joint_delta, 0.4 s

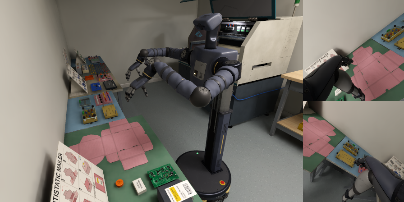R joints 26 86 -19 118 -109 66 -148, 482 -406 1141, 0 0 -100, 100 0 0, 96, tips 15 -12 123, 21 106 124, 4 106 125, -13 107 122, -28 104 102. L joints 81 29 -67 103 52 -91 65, 583 62 1189, 3 -9 -100, -100 3 -3, 96, tips 15 12 123, 21 -106 124, 4 -106 125, -13 -107 122, -28 -104 102. Torso joints 813. Base. Camera 790 947 1613, -28 -85 -45, -94 34 -5

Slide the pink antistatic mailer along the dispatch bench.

L361448640301375603310500 B500500500
